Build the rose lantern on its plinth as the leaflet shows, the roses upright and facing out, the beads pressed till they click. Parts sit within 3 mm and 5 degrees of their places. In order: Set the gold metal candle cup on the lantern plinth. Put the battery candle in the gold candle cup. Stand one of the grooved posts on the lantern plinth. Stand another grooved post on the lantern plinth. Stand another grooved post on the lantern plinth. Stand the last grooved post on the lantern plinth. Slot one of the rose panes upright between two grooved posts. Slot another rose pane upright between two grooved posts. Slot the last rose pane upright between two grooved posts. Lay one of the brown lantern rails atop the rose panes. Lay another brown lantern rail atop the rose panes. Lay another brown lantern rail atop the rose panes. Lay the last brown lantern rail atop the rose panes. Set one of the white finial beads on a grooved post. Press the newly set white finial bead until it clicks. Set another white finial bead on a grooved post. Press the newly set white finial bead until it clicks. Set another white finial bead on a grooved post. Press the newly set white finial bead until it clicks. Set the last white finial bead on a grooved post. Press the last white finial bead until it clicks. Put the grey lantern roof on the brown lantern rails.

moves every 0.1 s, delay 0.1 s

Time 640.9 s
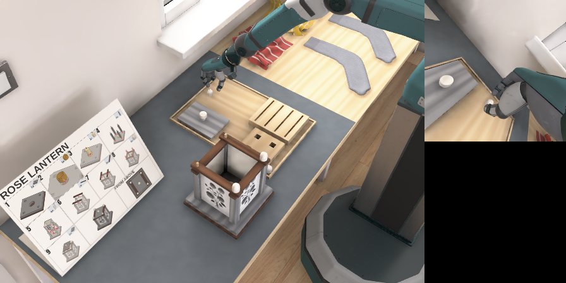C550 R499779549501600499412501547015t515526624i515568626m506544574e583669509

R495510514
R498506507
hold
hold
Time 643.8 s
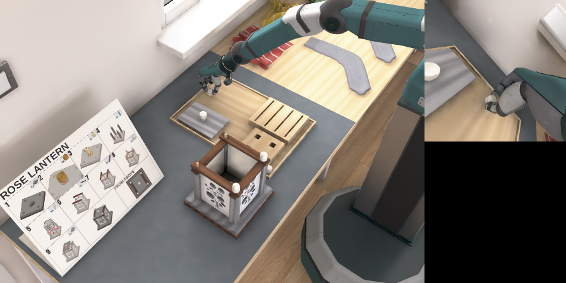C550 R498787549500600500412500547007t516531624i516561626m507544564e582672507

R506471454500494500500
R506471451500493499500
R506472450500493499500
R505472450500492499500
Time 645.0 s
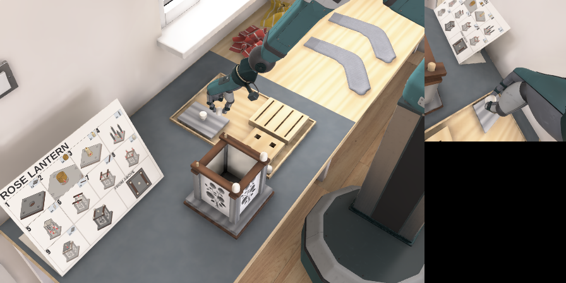C550 R506752490499600501401499515007t516531625i516561626m507545563e587627479

R505475450499492499500
R505478454499492499500
R505483460500493500500
R503492471500495500500
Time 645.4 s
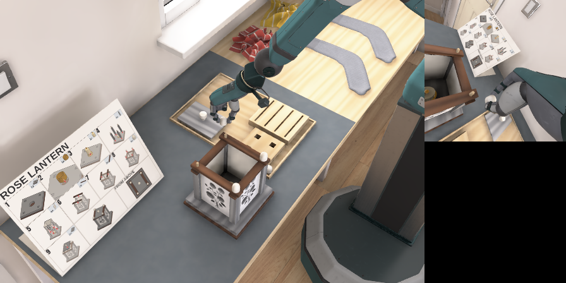C550 R508742471500600500400500504007t516531625i516561626m507545563e592619470

R501499481500497500500
R500502490
hold
R500500499500500500500
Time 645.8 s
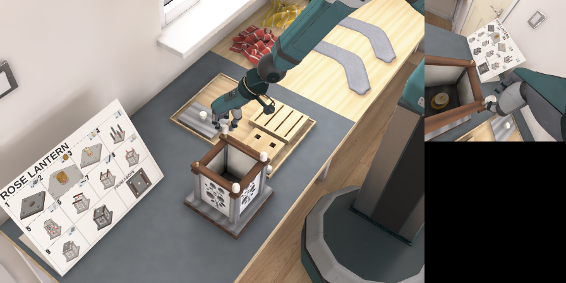C550 R509741464500600500400500500007t516531625i516561626m507545563e592619468

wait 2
R500501500500500499500
R501502500500500498500
R501503499500500497500
R500504499
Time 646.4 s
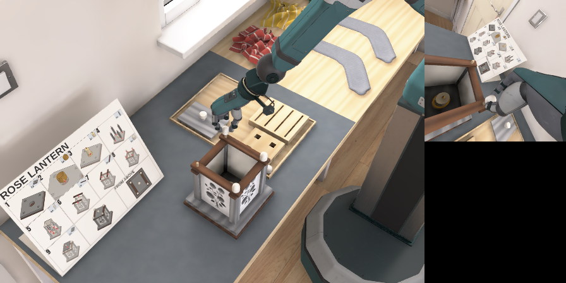C550 R509742464502600500400502499007t516531625i516561626m507545563e592620468

R500506500
R500507500500499499500
R500508500
R500508500500500500500
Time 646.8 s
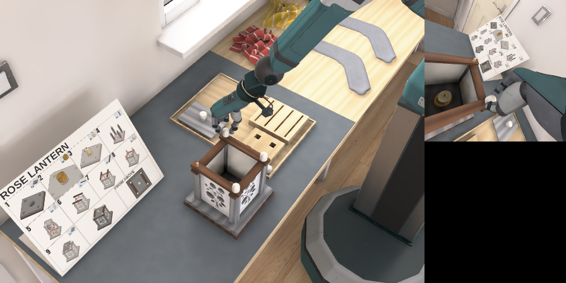C550 R509744464504600500400504499007t516531625i516561626m507545563e590621468

hold
hold
hold
hold
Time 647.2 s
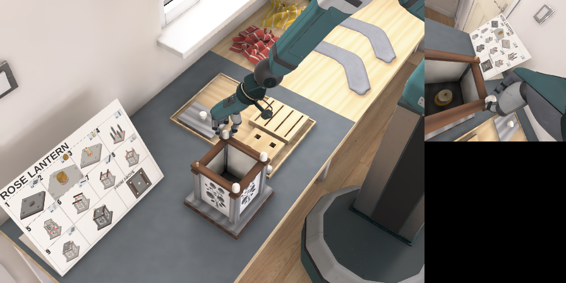C550 R509746464504600500400504499007t516531625i516561626m507545563e590622468

Rt500506498i500494498
Rt499500500i500500501
Rt500498500i500502500
Rt500496500i500504500
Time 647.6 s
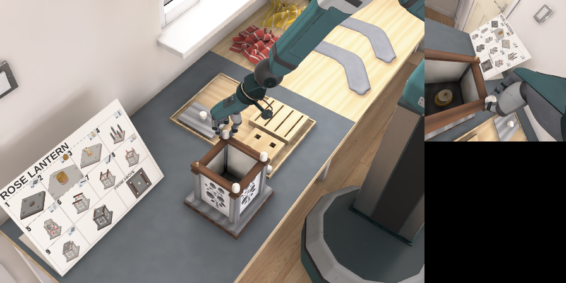C550 R509746464504600500400504499009t515530625i515563627m507545563e590622468

Rt500492500i500509499m500500502
Ri500508499m500497504
Rt500497500i500504500m500499506
Rm500500506
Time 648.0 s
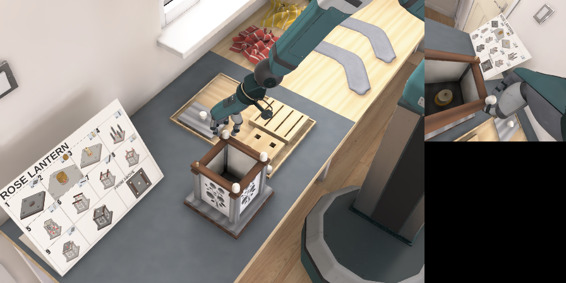C550 R509746464504600500400504499019t515523625i516571625m507544565e590622468

Ri500499500m500500506
Rm500500505
Rm500500502
Rm499500502
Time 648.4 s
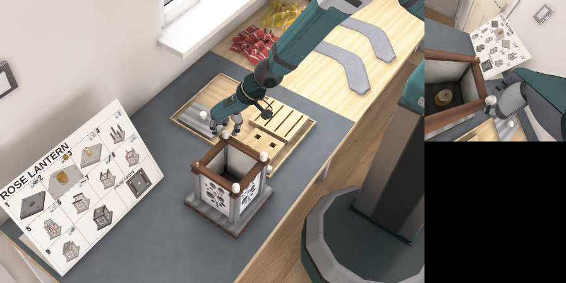C550 R509746464504600500400504499019t515523625i516570626m506544573e590622468

hold
R500499500
R500496500m500500501
R500491500500500501500
R500486500500500502500
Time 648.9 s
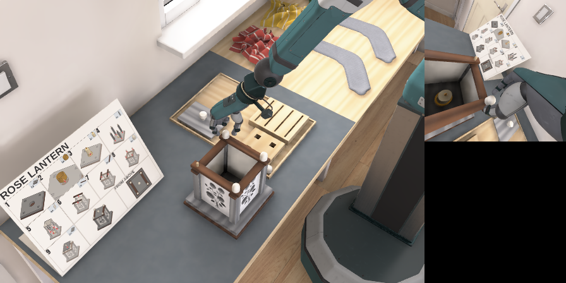C550 R509744464503600500400503499018t515523625i516570626m506543574e591621468

R500486500500500502500t500506500i500495500
R500490500500500502500
R500494500t500506500i500495500
Rt500505500i500494500
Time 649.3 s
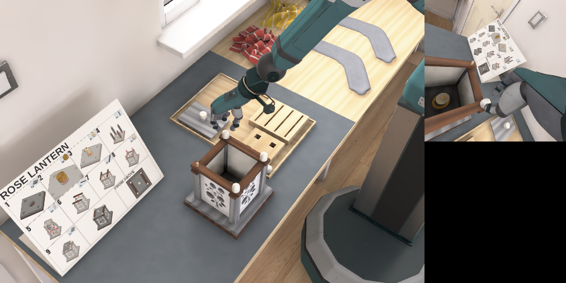C550 R509740464500600500400500499011t515529625i516566626m506543574e593618468

Rt500502499i500497499
Rt500507498i500492498m500500498
Rt500504500i500495500m500501500
Rt500502501i500498501m500500501
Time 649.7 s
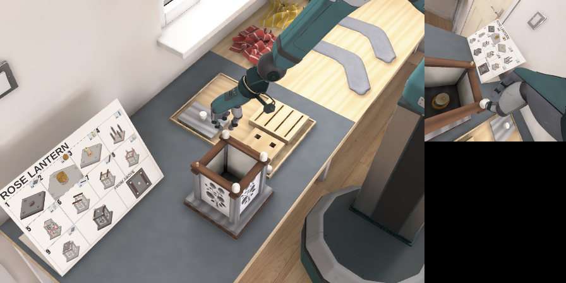C550 R509739464500600500400500499001t515535623i516558625m506544573e593618468

Rt500501501i500498501m500500501
Rt500504500i501495500
Rt500505500i501494500
Rt500505500i501494500
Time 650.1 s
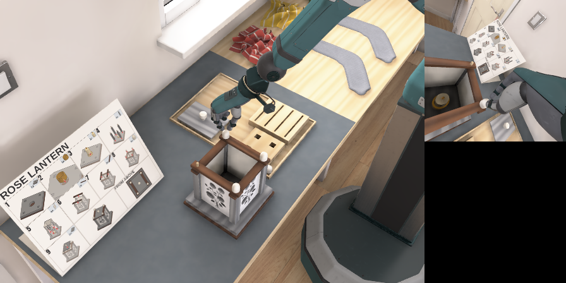C550 R509739464500600500400500499000t516538624i517555626m506544574e593618468

Rt499505500
Rt500503499i500496499
R500503500t500508497i501491497m500500498
R500507500t501505498i501494498m500500497
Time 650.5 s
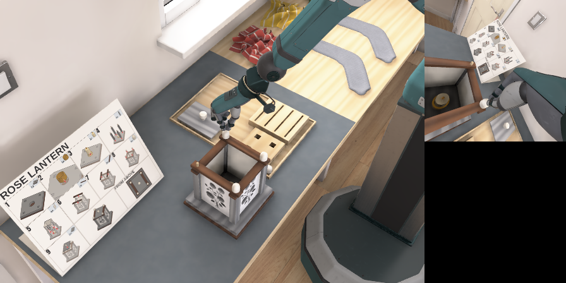C550 R509740464500600500400500499000t515540624i517551626m506544574e593618468

R500509500m500500497
R500509500m500500497
R500510500t501507498i501494498m500500497
R501513500t501509497i501492497m500500497
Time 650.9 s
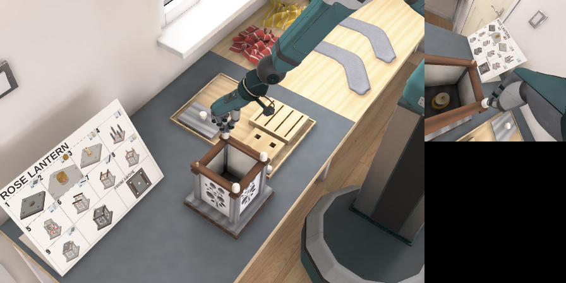C550 R509742464500600500400500499000t515540624i517551625m506544570e591620468

R501516500t501508498
R501518500
R502518500
hold
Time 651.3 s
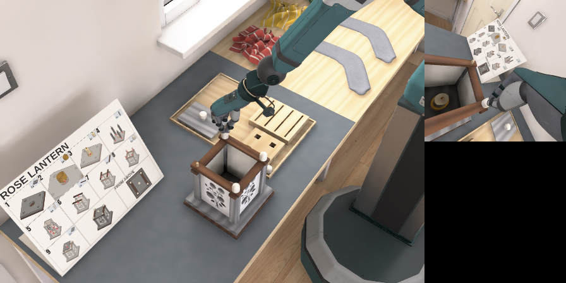C550 R509742464499600500400499499000t515540624i517551625m506544568e591621468

hold
R502508500
R502498500i501493498
R501490500t501502499i501498499m500500502
R501484500t500492500i499509501m500500504
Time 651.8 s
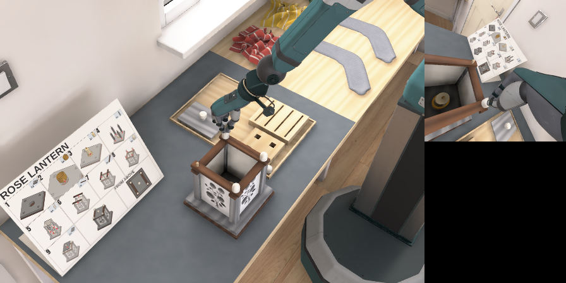C550 R509741464501600500400501499000t515541624i517551626m506544568e593619468

R501485500t500486500i498514501m500500506
R500490500t500487500i498518501
Ri499510499
hold
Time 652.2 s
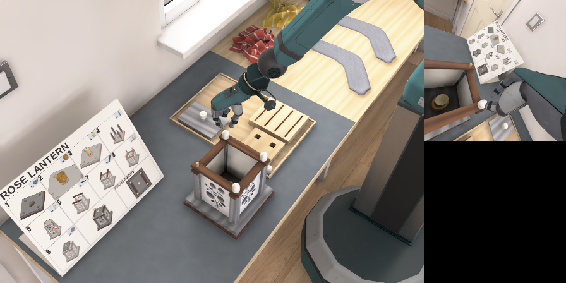C550 R509736464500600500400500499012t515528624i515566626m506544574e595616468

hold
hold
R505502500501499500500
R513504501502498500500
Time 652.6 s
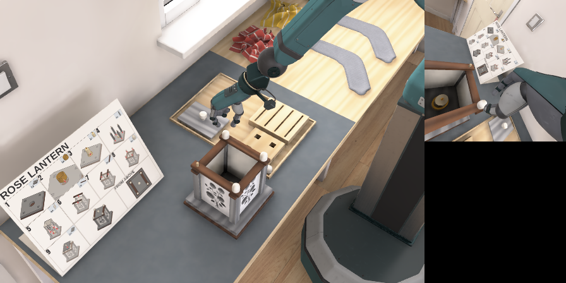C550 R510736464500600501400500499015t515526624i515568625m506544574e595616468

R525508501503496501500
R535512502505494501500
R542517502506492500500
R545522502506492500500
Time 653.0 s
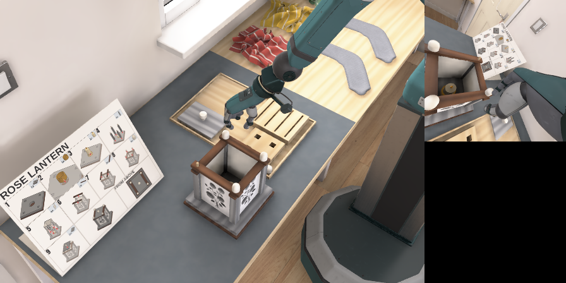C550 R523741465499600507400500490015t515526624i515568625m506544574e598613468

R542528502506493500500
R537533502505493500500
R528534501504495500500
R521533501503496500500
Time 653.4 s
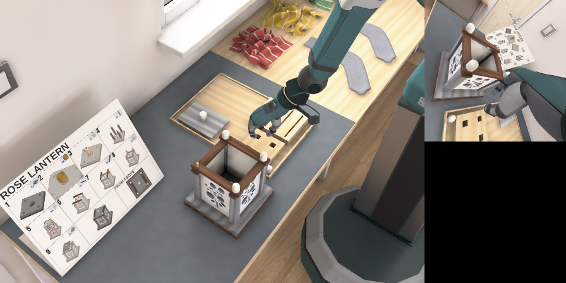C550 R538754466497599514402500481015t515526624i515568625m506544574e594617468

R516532501502497500500
R513533501
R509534500501499500500
R506534500
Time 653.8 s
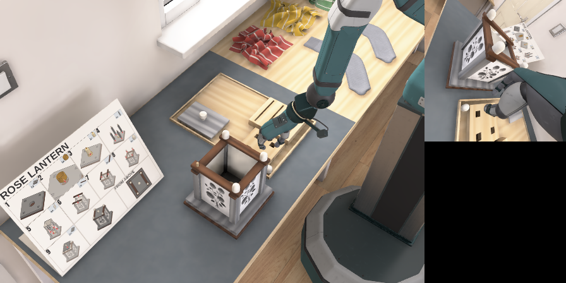C550 R544768467497599516402500478015t515526624i515568625m506544574e586628468

R503534500
R501533500
R501526500
R501518500
